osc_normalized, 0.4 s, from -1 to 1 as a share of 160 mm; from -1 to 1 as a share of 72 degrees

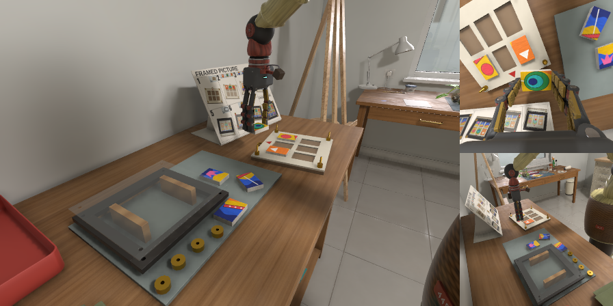R 602 -419 956, 0 0 -100, 54 84 0, 69. Base. Camera 490 336 1218, 24 -86 -44, -97 -26 -1

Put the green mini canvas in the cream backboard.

[-0.272, -0.180, -0.003, -0.008, 0.002, -0.455, 0.02, 0.000, 0.000, 0.000]
